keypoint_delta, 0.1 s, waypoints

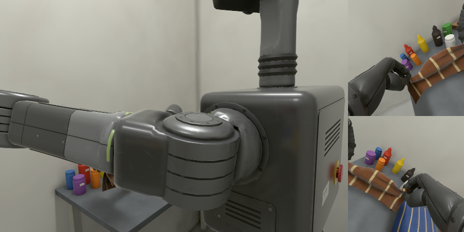R -132 301 903, -17 99 4, -78 -16 60, 0, tips 18 50 120, 24 60 126, 4 56 124, -13 53 122, -28 55 109. L -258 301 745, -9 98 15, 78 16 -61, 0, tips 16 -50 120, 24 -56 126, 4 -56 126, -13 -50 122, -27 -52 109. Base. Camera 448, 0 16 99, 100 3 0

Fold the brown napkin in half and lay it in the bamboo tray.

R501486501499501502499500502t501518490i496481492m501494497r500501500l500500500 L500485499501501499501501499t503479487i496518492m500510496r500500500l500501500
